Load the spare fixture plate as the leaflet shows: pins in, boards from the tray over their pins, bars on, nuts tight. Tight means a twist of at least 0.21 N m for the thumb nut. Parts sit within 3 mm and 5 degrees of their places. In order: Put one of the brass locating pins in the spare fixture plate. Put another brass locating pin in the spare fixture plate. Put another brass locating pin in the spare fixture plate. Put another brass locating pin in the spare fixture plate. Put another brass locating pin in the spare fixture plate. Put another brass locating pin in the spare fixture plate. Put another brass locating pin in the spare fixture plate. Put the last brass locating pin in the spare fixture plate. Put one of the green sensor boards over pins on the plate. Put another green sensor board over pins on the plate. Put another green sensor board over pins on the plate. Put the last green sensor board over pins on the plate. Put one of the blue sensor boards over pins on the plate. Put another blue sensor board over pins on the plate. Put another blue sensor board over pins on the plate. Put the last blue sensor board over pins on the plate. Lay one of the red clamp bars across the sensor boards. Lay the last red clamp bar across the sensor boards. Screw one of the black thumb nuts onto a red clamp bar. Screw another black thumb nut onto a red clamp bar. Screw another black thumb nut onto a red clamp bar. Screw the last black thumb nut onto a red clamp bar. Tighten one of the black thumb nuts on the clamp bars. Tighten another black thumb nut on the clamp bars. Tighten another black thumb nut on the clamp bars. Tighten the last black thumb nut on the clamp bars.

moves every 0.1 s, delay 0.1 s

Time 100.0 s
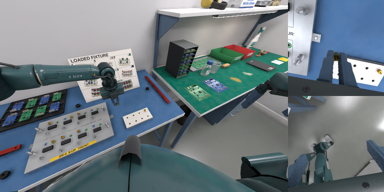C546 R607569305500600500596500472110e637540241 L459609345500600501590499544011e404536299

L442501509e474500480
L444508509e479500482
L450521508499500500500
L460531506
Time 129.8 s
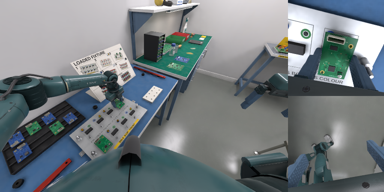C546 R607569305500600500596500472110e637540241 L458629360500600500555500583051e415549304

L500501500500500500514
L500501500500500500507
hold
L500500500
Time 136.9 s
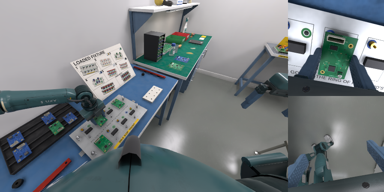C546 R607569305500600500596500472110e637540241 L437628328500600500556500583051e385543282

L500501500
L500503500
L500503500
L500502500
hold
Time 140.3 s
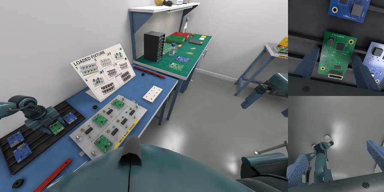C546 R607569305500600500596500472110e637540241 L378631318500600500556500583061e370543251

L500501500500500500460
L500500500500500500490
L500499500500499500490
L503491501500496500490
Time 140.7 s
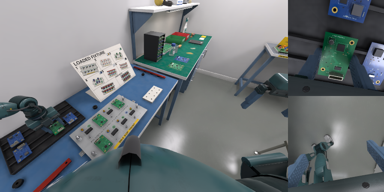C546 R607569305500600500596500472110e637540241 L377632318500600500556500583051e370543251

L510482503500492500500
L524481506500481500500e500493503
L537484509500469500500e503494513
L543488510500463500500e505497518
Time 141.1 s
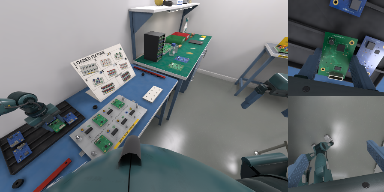C546 R607569305500600500596500472110e637540241 L381627319500600500547500588051e370541251

L545491510500461500500e506497521
L546493511500460500500
L546494511500460500500
L546496510500461500500
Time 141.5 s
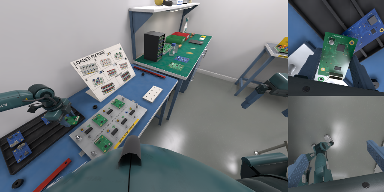C546 R607569305500600500596500472110e637540241 L402621324500600500486500599051e373539260

L546496511500461500500
L546497511500460500500
L546497511500460500500
L546498510501460500500e521501530
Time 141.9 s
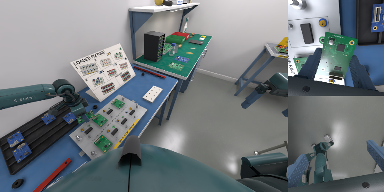C546 R607569305500600500596500472110e637540241 L423620329500600500433500574051e379540273

L546499511501460500500e524499531
L546499511500460500500
L546500511500460500500
L546500511501460500500
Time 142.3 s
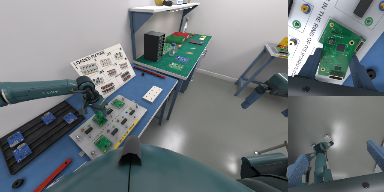C546 R607569305500600500596500472110e637540241 L443619333500600500403500523051e389540287

L546501511501460500500
L546502510500460500500
L546503510500460500500
L546504511501461500500
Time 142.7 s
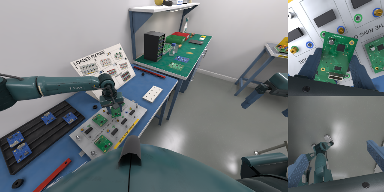C546 R607569305500600500596500472110e637540241 L463620338499600500407499463051e404543298

L544507510501463500500e538506517
L532510507500472499500
L520512504500482499500
L509508502500491500500
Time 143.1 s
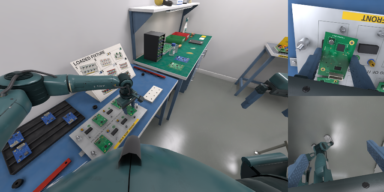C546 R607569305500600500596500472110e637540241 L480622342499600500435500424051e419547306

hold
hold
hold
hold
L500502500501500500500
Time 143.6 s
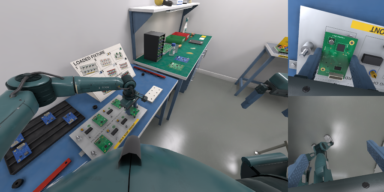C546 R607569305500600500596500472110e637540241 L484625343500600500445500417051e422548306

L500505500
L500506499501500500500
L500505500
L500504500
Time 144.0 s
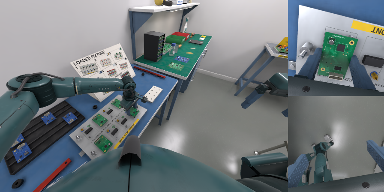C546 R607569305500600500596500472110e637540241 L484626343500600501445500417051e422549306

L500504500
hold
hold
hold
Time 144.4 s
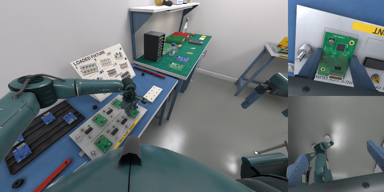C546 R607569305500600500596500472110e637540241 L484628343500600501445501417051e422550306

L500501500
L500502500
L500503500
hold
L500501500
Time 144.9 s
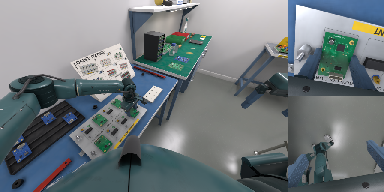C546 R607569305500600500596500472110e637540241 L484628343500600501445501417051e422550306

L500501500500500500514
L500501500500500500507
hold
hold
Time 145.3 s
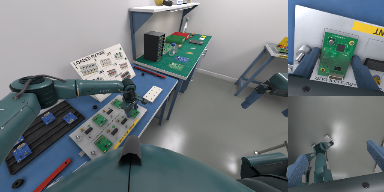C546 R607569305500600500596500472110e637540241 L484629343500600501445501417058e422550306

L500498500
L498490499
L492483497
L475483489500500500503
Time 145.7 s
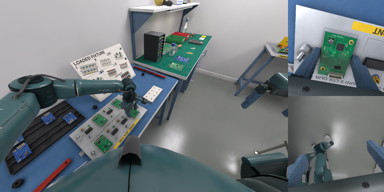C546 R607569305500600500596500472110e637540241 L483627343500600501445501417058e421549306

L458486481
L447490478
L444494476
L444496475499501500500e452489465
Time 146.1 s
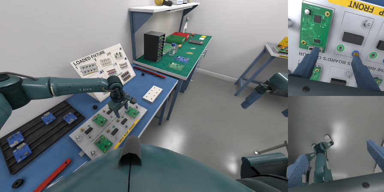C546 R607569305500600500596500472110e637540241 L467621336500600501445501417061e405544299

L444497475
L443498475
L442499474
L443499475
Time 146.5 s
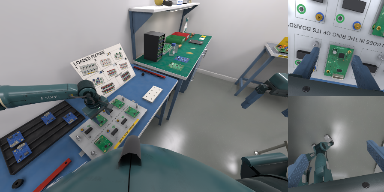C546 R607569305500600500596500472110e637540241 L442619325500600501444501417061e384541281

L444499475
L444500475
L444500475
L444501475
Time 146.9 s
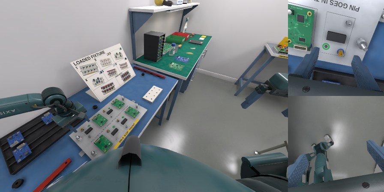C546 R607569305500600500596500472110e637540241 L418619313501600501444501417061e372540258

L443501475499501501500
L443502475
L444503475
L445504475500500500500
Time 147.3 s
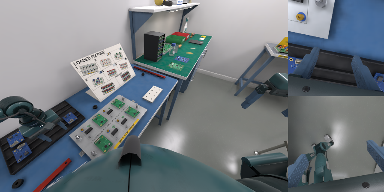C546 R607569305500600500596500472110e637540241 L393619302500600500443500418061e368540235

L444504475
L444505475
Re499500500 L447508477e503503480
L461511483
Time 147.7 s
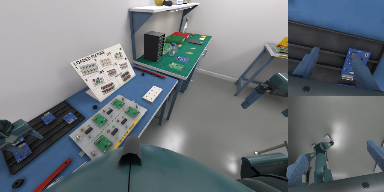C546 R607569305500600500596500472110e637540241 L368621291500600500443501418061e369540220

L475512489
L488508495
L497503499
hold
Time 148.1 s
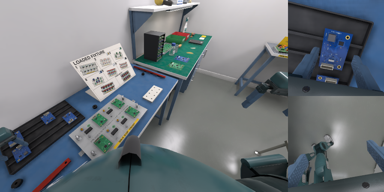C546 R607568305500600500596500472110e637539241 L356625286500600501443501418061e369540218

hold
L501505501
L502511502500499500500
L502513502
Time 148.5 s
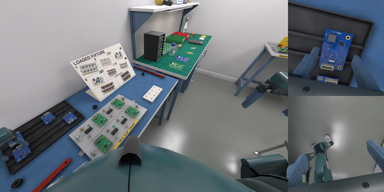C546 R607568305500600500596500472110e637539241 L356626286500600500443500418061e369540218

L501512501
L500508500501500500500
L500504500501500500460
L500502500500500500460
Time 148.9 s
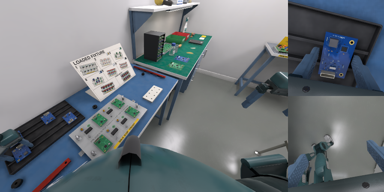C546 R607568305500600500596500472110e637539241 L356631286500600501444501417061e369540221

L500501500500500500460
L500500500500500500460
L500500500500500500490
L500500500500500500490
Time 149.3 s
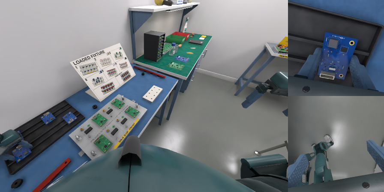C546 R607568305500600500596500472110e637539241 L356631286500600501444501417051e369540221

L500498500500500500490
L503491501
L510483504
L525479509
L540479515
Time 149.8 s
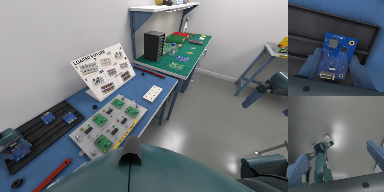C546 R607568305500600500596500472110e637539241 L357629287500600501444501417051e369540219

L549482519
L552485520
L552488520
L552490519e498499531
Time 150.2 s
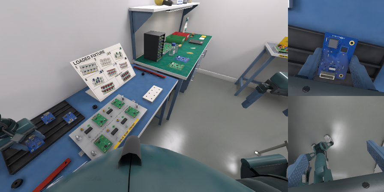C546 R607568305500600500596500472110e637539241 L378619295500600501444501417051e368540223

L553491520e498497537
Re500502500 L554493520e500497543
L554496520499500500500e504498547
L552499520e508498550
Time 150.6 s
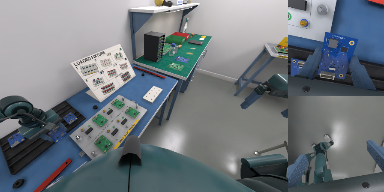C546 R607570305500600500596500472110e637540241 L399617302500600501444501417051e368540239

L551507519e512499551
L546514517
L528520510
L511521504
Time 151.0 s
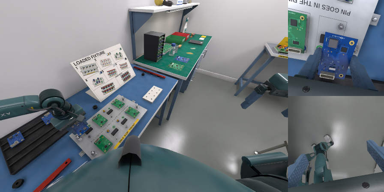C546 R607569305500600500596500472110e637540241 L423619311499600500444499417051e373540261

L502514501
hold
L500500500500499500500
hold
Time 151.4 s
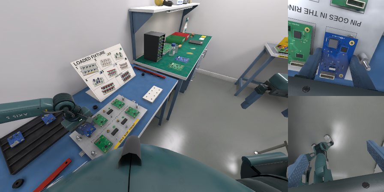C546 R607569305500600500596500472110e637540241 L427625313500600500444500417051e375542265

L499500499500500500500
hold
L500503499501500500500
L500505500
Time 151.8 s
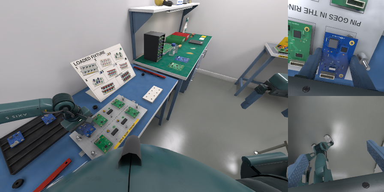C546 R607569305500600500596500472110e637540241 L426625313500600500445500417051e375542265

L500506500
L500506500
L500504500
L500503500
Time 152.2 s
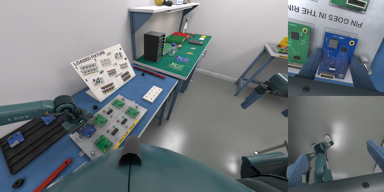C546 R607569305500600500596500472110e637540241 L426627312500600501445501417051e375543265

hold
hold
hold
L500502500
L500503500
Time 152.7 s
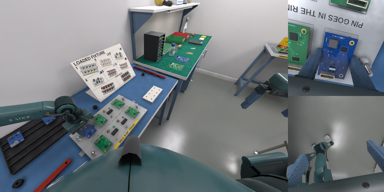C546 R607569305500600500596500472110e637540241 L426628312500600501445501417051e375544265

L500503500
hold
hold
L500501500500500500515
